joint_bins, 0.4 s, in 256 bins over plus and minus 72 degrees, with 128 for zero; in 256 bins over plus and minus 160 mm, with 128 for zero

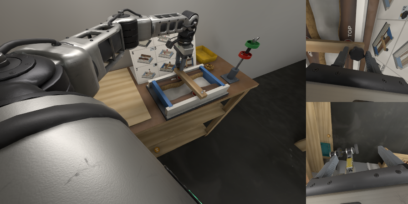R joints -27 126 32 117 -61 76 -138, 371 -282 261, 0 0 -100, 0 -100 0, 110. L joints 82 37 -85 49 -95 86 164, 583 343 109, 0 0 -100, 48 88 0, 47. Torso joints 420. Base. Head 45 52. Camera 93 53 486, 43 44 -79, 71 -70 0

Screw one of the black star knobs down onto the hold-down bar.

128 128 128 128 128 128 128 255 128 128 128 128 128 128 107 16 128 128 128 128 128 128
